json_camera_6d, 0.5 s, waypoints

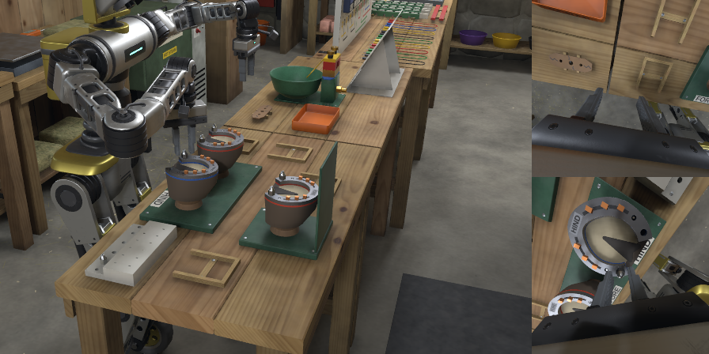R -208 -71 1578, -2 89 45, -92 15 -35, 26. L -61 -331 1991, -2 89 45, -34 42 -85, 60. Base. Camera 1653, 2 -90 -44
{"right": {"position": [-0.208, -0.071, 1.578], "rotation": [0.382, 0.420, -0.823, -0.924, 0.153, -0.351], "gripper": 0.026}, "left": {"position": [-0.061, -0.331, 1.991], "rotation": [0.942, 0.167, -0.292, -0.335, 0.416, -0.845], "gripper": 0.060}, "base": [0.000, 0.000, 0.000]}

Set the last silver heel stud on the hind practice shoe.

{"right": {"position": [-0.224, -0.074, 1.514], "rotation": [0.516, 0.390, -0.763, -0.856, 0.215, -0.470], "gripper": 0.026}, "left": {"position": [-0.061, -0.331, 1.991], "rotation": [0.943, 0.162, -0.290, -0.332, 0.411, -0.849], "gripper": 0.060}, "base": [0.000, 0.000, 0.000]}
